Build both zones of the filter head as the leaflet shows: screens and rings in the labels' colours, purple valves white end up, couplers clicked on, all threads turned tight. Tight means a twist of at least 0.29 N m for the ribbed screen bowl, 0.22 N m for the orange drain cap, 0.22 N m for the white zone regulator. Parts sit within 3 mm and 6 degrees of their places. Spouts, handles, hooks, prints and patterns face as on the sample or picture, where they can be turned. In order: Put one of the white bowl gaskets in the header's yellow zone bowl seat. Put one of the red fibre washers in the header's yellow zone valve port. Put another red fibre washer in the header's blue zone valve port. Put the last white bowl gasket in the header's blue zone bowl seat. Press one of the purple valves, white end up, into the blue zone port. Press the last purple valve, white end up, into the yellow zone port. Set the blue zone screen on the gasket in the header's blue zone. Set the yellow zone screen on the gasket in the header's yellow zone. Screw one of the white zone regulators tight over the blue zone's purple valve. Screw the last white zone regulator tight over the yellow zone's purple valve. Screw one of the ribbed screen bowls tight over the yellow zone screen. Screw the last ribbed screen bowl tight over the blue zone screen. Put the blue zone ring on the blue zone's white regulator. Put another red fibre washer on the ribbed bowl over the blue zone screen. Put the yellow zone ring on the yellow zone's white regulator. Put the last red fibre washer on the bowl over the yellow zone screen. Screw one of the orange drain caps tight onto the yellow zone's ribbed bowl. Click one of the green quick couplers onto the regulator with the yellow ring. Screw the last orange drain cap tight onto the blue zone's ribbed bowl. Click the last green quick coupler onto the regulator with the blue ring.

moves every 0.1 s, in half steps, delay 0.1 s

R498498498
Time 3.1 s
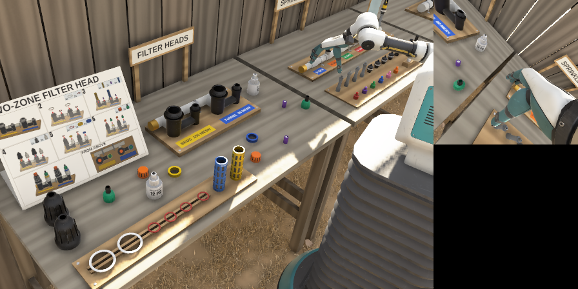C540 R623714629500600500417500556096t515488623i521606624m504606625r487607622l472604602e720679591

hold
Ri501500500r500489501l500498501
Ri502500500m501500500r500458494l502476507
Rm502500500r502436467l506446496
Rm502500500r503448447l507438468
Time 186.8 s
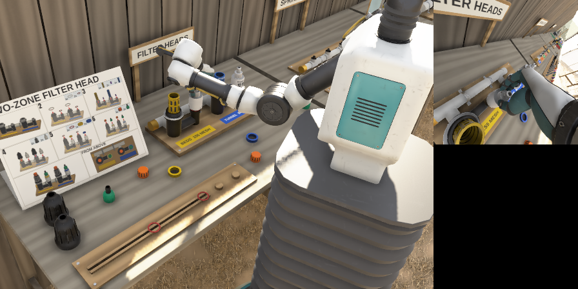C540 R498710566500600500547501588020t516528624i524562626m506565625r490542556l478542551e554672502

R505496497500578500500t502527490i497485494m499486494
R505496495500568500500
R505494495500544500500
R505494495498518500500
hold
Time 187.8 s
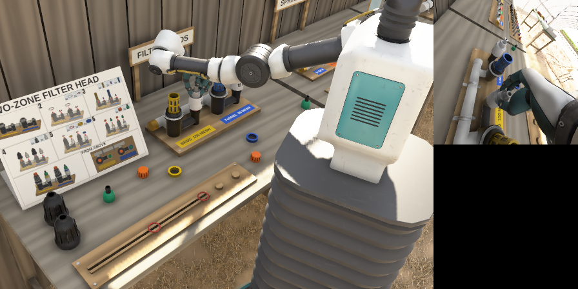C540 R498710567500600500593500538020t515528624i525561625m506564625r489543556l478542551e541651511

R503494495498488500500t502525491i497487495m500488495
R503496495498474500500t501512497i498494498m500495498
R503496493500452500500t500499500i500501500m500501500
R501496494500430500500t499497500i500502500m500503500
R501496496498412500500t498496500i500504500m500504500
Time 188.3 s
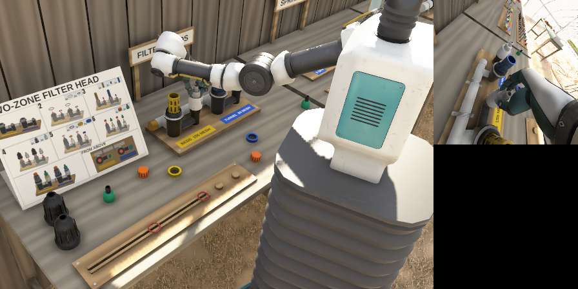C540 R499710566501600500584500554022t517527624i525563626m506564625r489543556l478542551e544659508

R500496498498400502500t498494500i500508500m500507500r500498502l500499501
R500498498500392502500t499496500i499508499m500505500r500498506l501498505
R502498498502390500500t500498500i499505500r500500505l500499503
R502498498502392500500i499501500r500500503l501499505
R499496496500394502500t500501500r500500502l501499504
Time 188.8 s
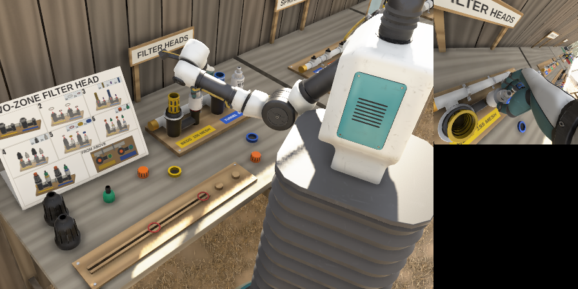C540 R498710566501600499509501600036t515521624i524572625m506571625r490541561l478540555e562679499

R501496496500394502500r500500502
R501496496500392500500m501500500r500500502l500499502
R501496496500392500500r500500502l500500502
R502496498500392500500r500500502
R502498498498392500500
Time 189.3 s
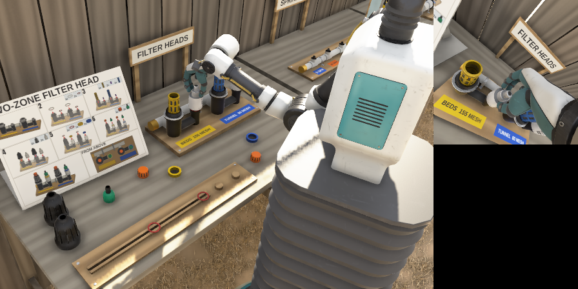C540 R498710566501600501416500554035t515522624i524572625m507571625r490541564l478539559e581685511

R501498496498390500500r500500501
R501496496498390500500r500499501
R503496497498392500500
R502494500498392500500
R502494498498394500500
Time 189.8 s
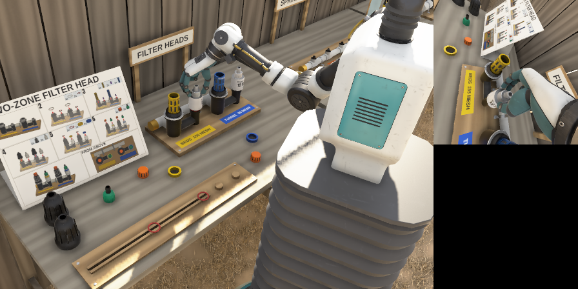C540 R499711565500600501406501467035t515522624i524572625m507571625r490540566l478539560e581677527

R502494498498404498500
R503496497498420500500
R503494497500436500500
R503496497500440500500
R503494495500456500500
